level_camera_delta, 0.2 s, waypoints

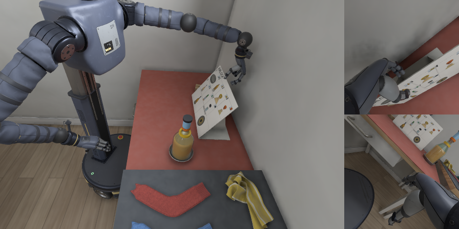R -342 850 582, 17 98 5, 94 -18 28, 96, tips 15 -12 123, 21 105 124, 4 106 126, -13 107 121, -28 104 102. L 374 526 873, -51 86 0, -86 -51 0, 43, tips 15 -18 124, 24 -76 125, 6 -76 125, -10 -40 66, -21 -39 60. Base. Camera 1572, 6 69 72, 100 -8 0

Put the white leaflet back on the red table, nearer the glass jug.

R500500500t500500500m500500499r500500500l500500500 L499515501500499500499t500500500i500501500m500500500l500500500 B500500500
